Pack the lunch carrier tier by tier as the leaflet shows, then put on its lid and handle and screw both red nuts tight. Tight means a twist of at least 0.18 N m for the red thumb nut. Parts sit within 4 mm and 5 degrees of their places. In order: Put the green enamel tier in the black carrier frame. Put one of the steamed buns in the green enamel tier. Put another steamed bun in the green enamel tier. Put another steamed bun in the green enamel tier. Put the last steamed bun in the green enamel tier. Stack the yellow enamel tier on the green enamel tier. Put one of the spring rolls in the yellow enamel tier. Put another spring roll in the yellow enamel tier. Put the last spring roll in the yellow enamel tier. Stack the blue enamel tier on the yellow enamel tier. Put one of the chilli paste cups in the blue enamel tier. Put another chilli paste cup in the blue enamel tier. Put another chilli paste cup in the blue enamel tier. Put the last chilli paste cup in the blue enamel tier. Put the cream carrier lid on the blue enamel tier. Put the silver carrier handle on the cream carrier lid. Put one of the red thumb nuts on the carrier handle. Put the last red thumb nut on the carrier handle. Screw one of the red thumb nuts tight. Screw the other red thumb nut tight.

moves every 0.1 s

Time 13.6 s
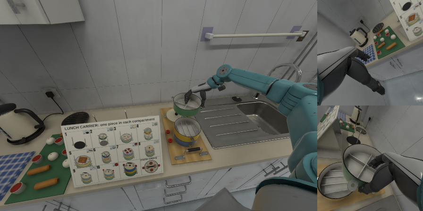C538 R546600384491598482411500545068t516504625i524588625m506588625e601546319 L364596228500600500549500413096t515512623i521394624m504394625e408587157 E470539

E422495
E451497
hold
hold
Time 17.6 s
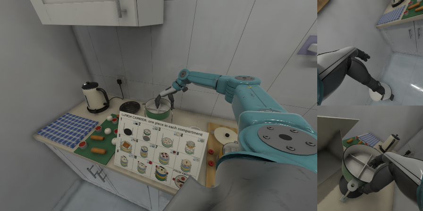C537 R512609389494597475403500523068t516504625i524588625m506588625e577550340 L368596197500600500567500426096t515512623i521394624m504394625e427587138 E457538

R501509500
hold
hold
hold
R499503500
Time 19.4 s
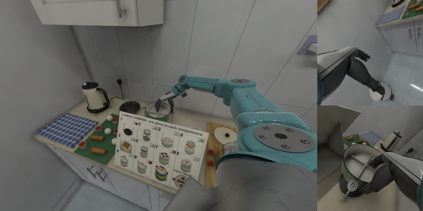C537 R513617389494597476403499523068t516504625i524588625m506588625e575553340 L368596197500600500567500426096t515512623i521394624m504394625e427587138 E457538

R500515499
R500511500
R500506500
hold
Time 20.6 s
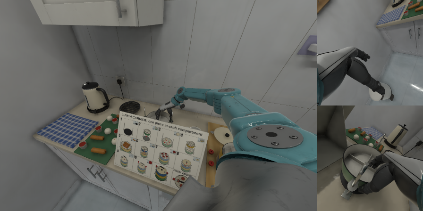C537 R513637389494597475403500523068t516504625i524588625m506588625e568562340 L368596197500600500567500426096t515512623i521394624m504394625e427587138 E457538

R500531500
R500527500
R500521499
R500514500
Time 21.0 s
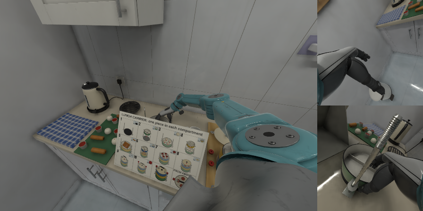C537 R513648389494597475403500523068t516504625i524588625m506588625e561568340 L368596197500600500567500426096t515512623i521394624m504394625e427587138 E457538

R500507500
hold
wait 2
Lm500501500
Li498500500m500515500
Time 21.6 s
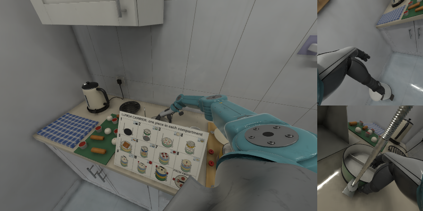C537 R513649389494597475403500523068t516504625i524588625m506588625e560570340 L368596197500600500567500426096t515512623i521394624m504394625e427587138 E457538

Ri499482499m499483498 Li496500500m500547485
Li495500500m501555465
Lm502541453
Li498500500m502517465
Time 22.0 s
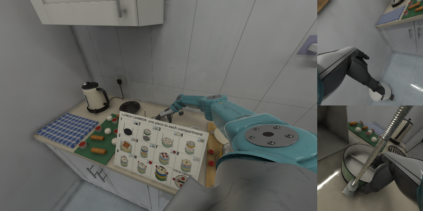C537 R513649389494597475403500523068t516504625i524588625m506588625e560570340 L368596197500600500567500426073t515512623i516395624m505452592e427587138 E457538

hold
Lm501501494
hold
R500500500t501518499i500491500m500491499 L502503496500499500500t500495501i500505501
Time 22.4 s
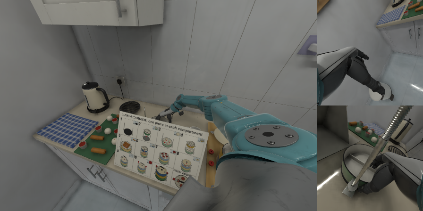C537 R513649389494597475403500523068t516504625i524588625m506588625e560570340 L368596197500600500567500426072t515512623i516395624m507456574e427587138 E457538

Rt500499500i500499500m500499500 L505510491499497500500t500489501i500511501
R500494500i500501500m500501500 L510518483497495500500t500488501i500512501
R500483500t500499500i500502500m500502500 L514525476496492499500t500487500i500513500
R501469500t500499500i500503500m500503500 L516530470495491499500t500488500i500512500
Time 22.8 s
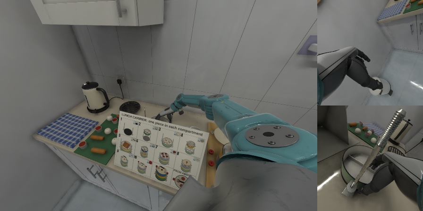C537 R513646389494597475403500523073t515501624i524589625m506589625e562568340 L372603191500600497573498431051t515499624i516409625m507456574e436590136 E457538

R500458500i500503500m500503500 L518533468495490500500t500495500i500506500
R500451500t500493500i500508500m500509500 L518534467495489500500t501482499i501518499m500500498
R500447500t500494500 L518534467495489499500t500499500i500502500m499500500
R500446500t500496500e518472499 L518534467494490499500t500487499i500512499m500500499
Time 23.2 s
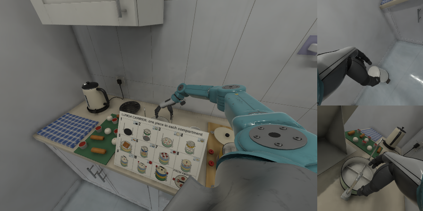C537 R512627389494597476403499523086t515495624i524597626m506597626e572557340 L379617177502600490582493443029t516485624i516424625m506456573e455594136 E457538

R500446500 L518535466494490499500t499504500i499493500m500500501
R500446499m501500500 L518534468495490499500
R499447498500499499500 L517531470496490500500
R496448493503496499500t500505500i500495500m500495500 L514525475496492500500t500503500
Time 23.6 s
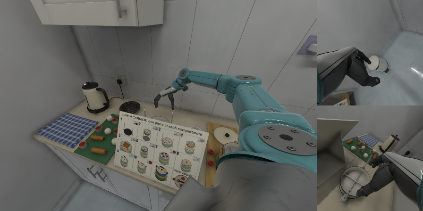C537 R512604389494597476403500523088t515495624i524598625m506599626e578548339 L386631163505599484589488456035t515488624i515418625m506456574e471595139 E457538

R491451485506491500500 L510519482497494500500
R488457479508488500500t500502500i500499500m500501500 L505512489498497500500
R486464475509486500500t500507501i500497501m500497500 L502505495
R486470475510485499500t500501500i500499500m500498500
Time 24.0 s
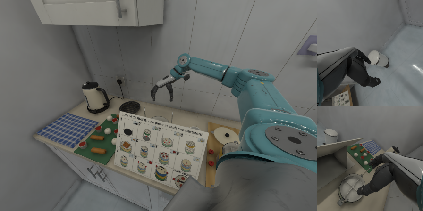C537 R508586381498599486400499507080t515500625i524594626m506596626e582543338 L389636158506598481591487462037t515489624i515417625m506456574e477595141 E457538

R486473475510486499500t500506501i500497500m500496500
R488477478509488500500t500512500i500494500m500494500
R491482483506490500500t500498500i500501500m500501500
R495489490503494500500t500494499m500502500
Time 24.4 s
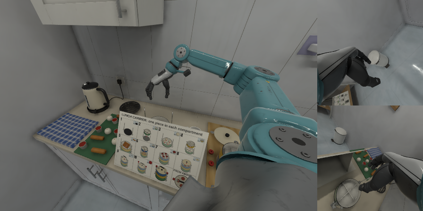C537 R503577373500600499401500490066t516508625i524589626m506590626e582541337 L389636158506598481591487462037t515489624i515417625m506456574e477595141 E457538

R497495496501497500500
hold
hold
hold
E506500
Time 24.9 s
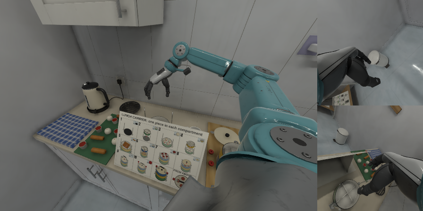C537 R502575372500600500401500487078t515500624i524593626m506593626e582541338 L389636158506598481591487462037t515489624i515417625m506456574e477595141 E457538

E523501
E551501
E582502
E611503
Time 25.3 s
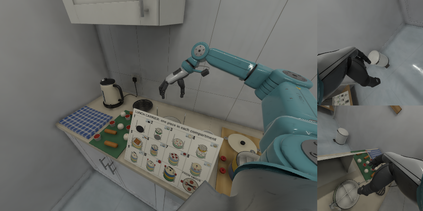C538 R527575370500600500400500505078t515500624i524593626m506593626e600541322 L378636179502598480583487446037t515489624i515417625m506456574e461595146 E467538

E634504
E651504
E660504
E660504
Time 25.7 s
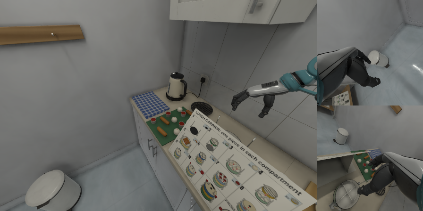C539 R603575329500600500421500562078t515500624i524593626m506593626e634541248 L371636260491598483537487408037t515489624i515417625m506456574e420594185 E503539

E653504
E637503
E614503
E585502
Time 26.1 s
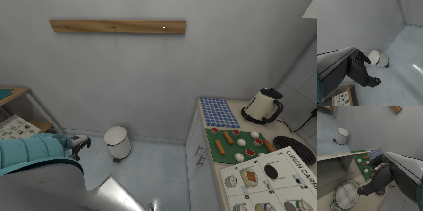C539 R642575252500600500472500596078t515500624i524593626m506593626e620540168 L413635330482598491476487404037t515489624i515417625m506456574e409594241 E538540

E553501
hold
hold
hold
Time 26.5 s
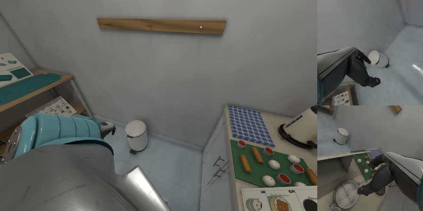C540 R643575226500600500490500599078t515500624i524593626m506593626e607540147 L432635345481598495459487410037t515489624i515417625m506456574e412594258 E549540

hold
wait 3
B500501498
B500503494
B499505490
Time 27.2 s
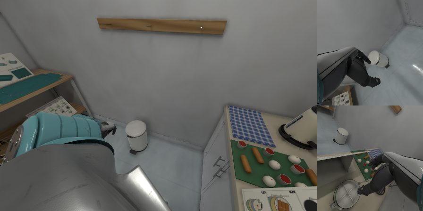C540 R643575226500600500490500599078t515500624i524593626m506593626e606540147 L432635345481598495459487410037t515489624i515417625m506456574e412594258 E549540

B499507485
B499509480
B498512476
B498514472
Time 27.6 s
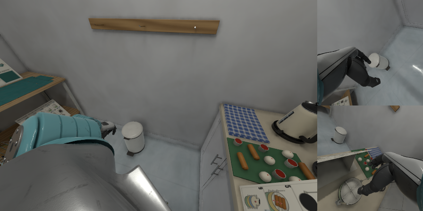C540 R643575226500600500490500599078t515500624i524593626m506593626e606540147 L432635345481598495459487410037t515489624i515417625m506456574e412594258 E549540

B498516467
B498518463
B498520459
B498521454
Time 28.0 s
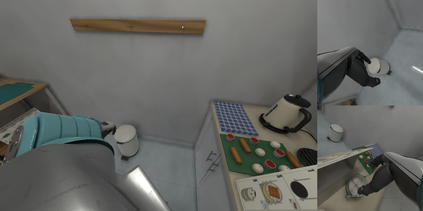C540 R643575226500600500490500599078t515500624i524593626m506593626e606540147 L432635345481598495459487410037t515489624i515417625m506456574e412594258 E549540

B497523450
B497525447
B497528444
B497529440
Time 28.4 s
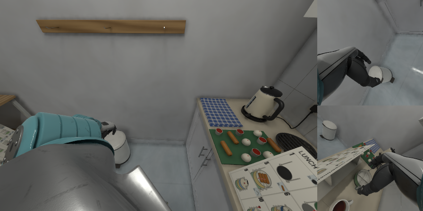C540 R643575226500600500490500599078t515500624i524593626m506593626e606540147 L432635345481598495459487410037t515489624i515417625m506456574e412594259 E549540

L500501500 B497531436
B497532433
B497533430
B497534428
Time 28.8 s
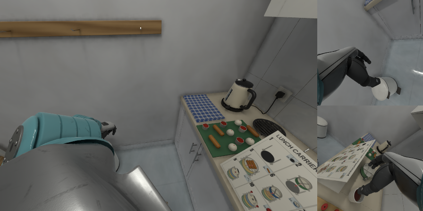C540 R643575226500600500490500599078t515500624i524593626m506593626e606540147 L432635345481598495459487410037t515489624i515417625m506456574e413594258 E549540

B497536426
B497537423
B497538421
B497539419
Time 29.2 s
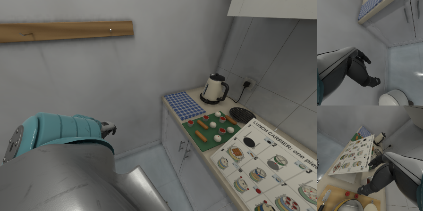C540 R643575225500600500490500599078t515500624i524593626m506593626e606540147 L433635345481598495459487410037t515489624i515417625m506456574e413594258 E549540

B497540417
B497540416
B497541415
B497541414
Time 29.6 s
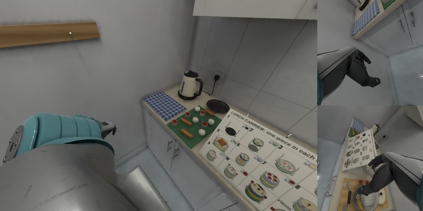C540 R643575226500600500490500599078t515500624i524593626m506593626e606540147 L432635345481598495459487410037t515489624i515417625m506456574e413594258 E549540

B497541414
B496542414
B496542413
B497542413
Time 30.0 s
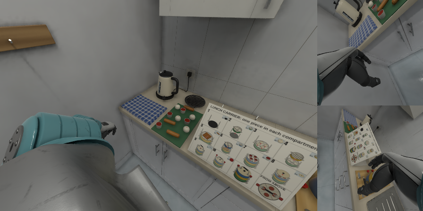C540 R643575226500600500490500599078t515500624i524593626m506593626e606540147 L432635345481598495459487410037t515489624i515417625m506456574e413594258 E549540

B497541414
B497541414
B497541415
B497540416
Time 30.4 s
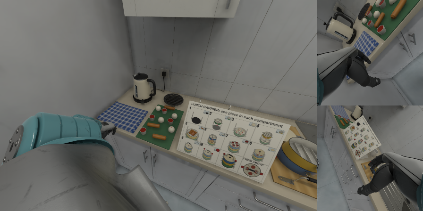C540 R643575226500600500490500599078t515500624i524593626m506593626e606540147 L432635345481598495459487410037t515489624i515417625m506456574e413594258 E549540

B497539418
B497539420
B497538422
B497537423
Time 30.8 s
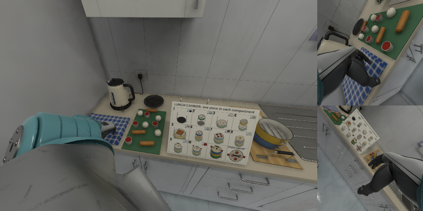C540 R643575225500600500490500599078t515500624i524593626m506593626e606540147 L432635345481598495459487410037t515489624i515417625m506456574e413594258 E549540

B497535425
B497534428
B497533431
B497532434
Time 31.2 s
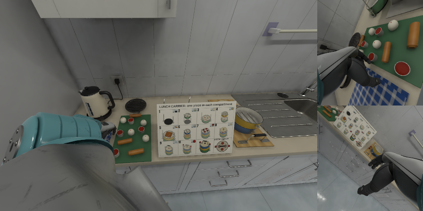C540 R643575226500600500490500599078t515500624i524593626m506593626e606540147 L432635345481598495459487410037t515489624i515417625m506456574e413594258 E549540

B497530437
B497528441
B497527444
B497525448
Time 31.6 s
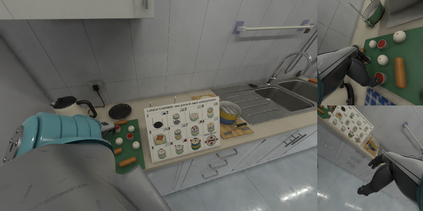C540 R643575226500600500490500599078t515500624i524593626m506593626e606540147 L432635345481598495459487410037t515489624i515417625m506456574e413594258 E549540

B497523451
B497521455
B498520459
B498518464
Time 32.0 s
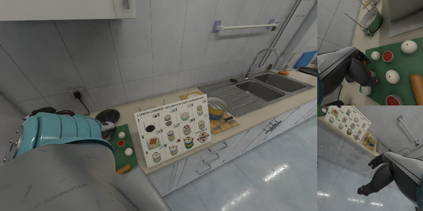C540 R643575226500600500490500599078t515500624i524593626m506593626e606540147 L432635345481598495459487410037t515489624i515417625m506456574e413594258 E549540

B498515468
B498513473
B499511477
B499509481
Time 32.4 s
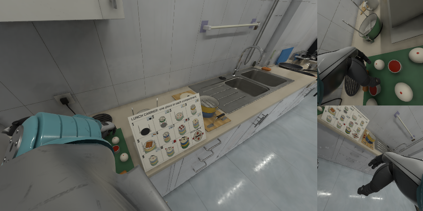C540 R643575226500600500490500599078t515500624i524593626m506593626e606540147 L432635345481598495459487410037t515489624i515417625m506456574e413594258 E549540

B499507486
B499505491
B499502495
hold
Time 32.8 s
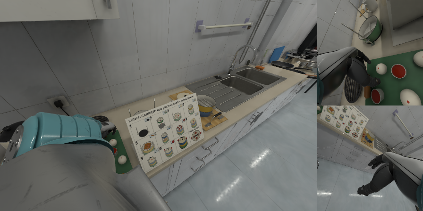C540 R643575225500600500490500599078t515500624i524593626m506593626e606540147 L433635345481598495459487410037t515489624i515417625m506456574e413594258 E549540

hold
hold
hold
hold
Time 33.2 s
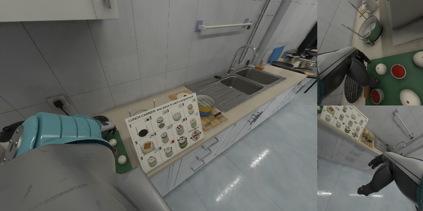C540 R643575225500600500490500599078t515500624i524593626m506593626e606540147 L432635345481598495459487410037t515489624i515417625m506456574e413594258 E549540

Le489490501
Le480481503
Le477476504
Le483481504
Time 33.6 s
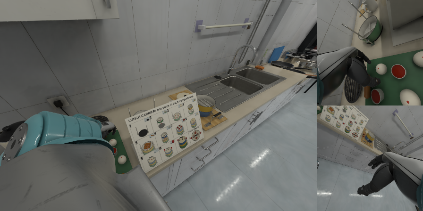C540 R643575225500600500490500599078t515500624i524593626m506593626e606540147 L433635345481598495459487410037t515489624i515417625m506456574e406588259 E549540

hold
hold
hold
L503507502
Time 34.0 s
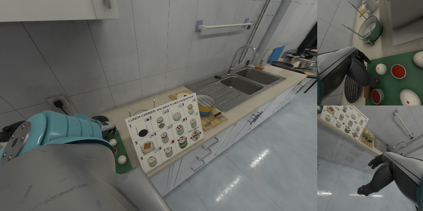C540 R643575225500600500490500599078t515500624i524593626m506593626e606540147 L432635345481598495459487410037t515489624i515417625m506456574e404586260 E549540

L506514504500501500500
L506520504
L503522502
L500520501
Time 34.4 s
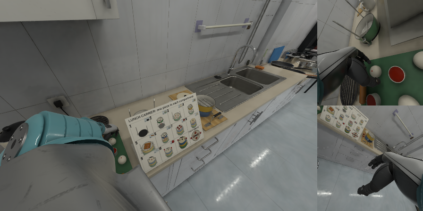C540 R643575225500600500490500599078t515500624i524593626m506593626e606540147 L434643346481598495458487410037t515489624i515417625m506456574e407589261 E549540

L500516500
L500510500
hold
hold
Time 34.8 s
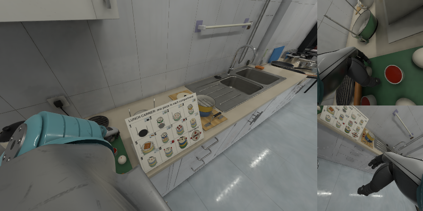C540 R643575225500600500490500599078t515500624i524593626m506593626e606540147 L434647346481598495458487410037t515489624i515417625m506456574e408590261 E549540

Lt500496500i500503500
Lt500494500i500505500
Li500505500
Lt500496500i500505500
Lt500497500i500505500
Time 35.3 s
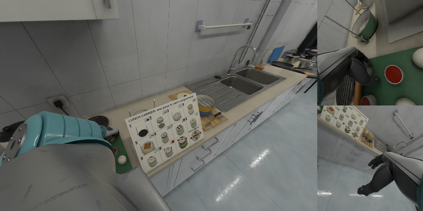C540 R643575225500600500490500599078t515500624i524593626m506593626e606540147 L434647346481598495458487410028t515483624i515424625m506456574e408590261 E549540

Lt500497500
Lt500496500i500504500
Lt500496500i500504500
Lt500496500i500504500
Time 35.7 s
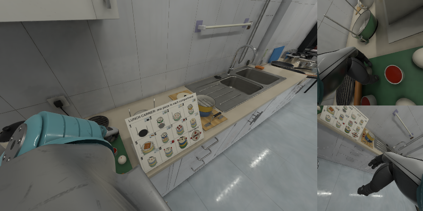C540 R643575225500600500490500599078t515500624i524593626m506593626e606540147 L434647346481598495458487410021t515479624i515428625m506456574e408590261 E549540

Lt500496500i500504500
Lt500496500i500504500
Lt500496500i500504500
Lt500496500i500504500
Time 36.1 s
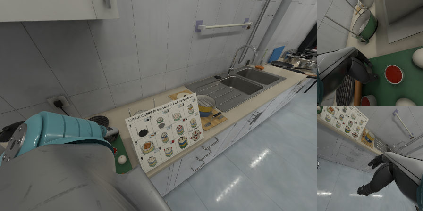C540 R643575225500600500490500599078t515500624i524593626m506593626e606540147 L434647346481598495458487410014t515474624i515433625m506456574e408590261 E549540

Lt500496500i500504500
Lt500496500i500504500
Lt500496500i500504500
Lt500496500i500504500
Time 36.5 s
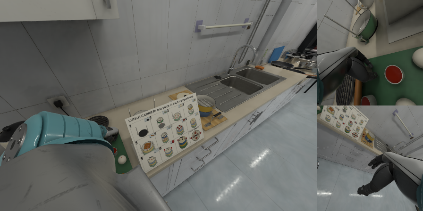C540 R643575225500600500490500599078t515500624i524593626m506593626e606540147 L434647346481598495458487410007t515470624i516438625m506456574e408590261 E549540

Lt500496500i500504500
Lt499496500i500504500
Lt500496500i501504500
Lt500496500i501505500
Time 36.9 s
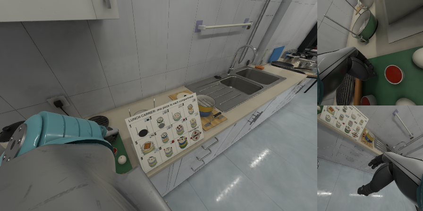C540 R643575225500600500490500599078t515500624i524593626m506593626e606540147 L434647346481598495458487410001t515465624i516443625m506456574e408590261 E549540

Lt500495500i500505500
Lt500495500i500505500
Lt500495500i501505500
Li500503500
